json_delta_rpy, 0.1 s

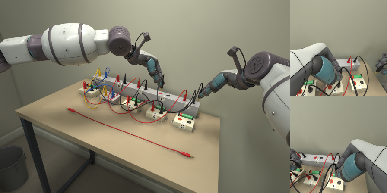R 916 -326 200, 1 60 -80, 100 -8 -5, 0, tips 19 46 153, 24 71 156, 9 56 79. L 916 -138 197, 1 -61 -79, -100 -9 5, 0, tips 19 -47 153, 24 -72 156, 9 -56 79. Base. Camera 260 -314 483, 82 30 -48, 40 -91 11

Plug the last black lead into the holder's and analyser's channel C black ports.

{}
